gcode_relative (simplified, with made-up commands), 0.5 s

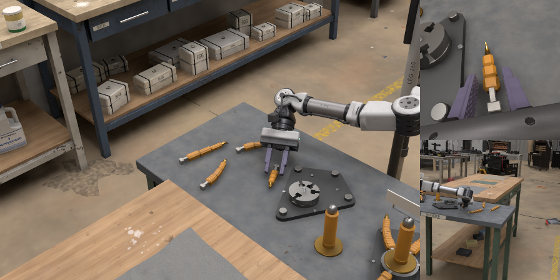R 725 -441 883, 82 12 -56, 14 -99 0, 34. Base. Camera 1889 -35 1875, -72 -38 -58, -43 90 -6

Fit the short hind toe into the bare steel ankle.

G91 G1 X3.0 Y0.5 Z-5.1
